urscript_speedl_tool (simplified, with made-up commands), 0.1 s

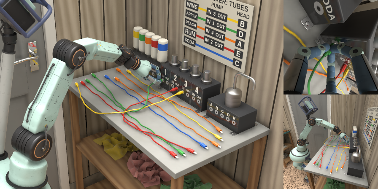R 92 920 1852, 70 64 30, 70 -54 -47, 7, tips 0 -11 146, 6 4 143, -14 9 147. Base. Camera 975, 1 48 88, 100 -1 0

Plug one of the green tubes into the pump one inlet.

speedl(in_tool([0.000, 0.005, 0.001, 0.33, 0.13, 0.40]), a=5)
rq_move(255)
set_thumb([0.000, 0.000, 0.000])
set_index([0.000, 0.000, 0.000])
set_middle([0.000, 0.000, 0.000])
set_base([0.000, 0.000, 0.00])
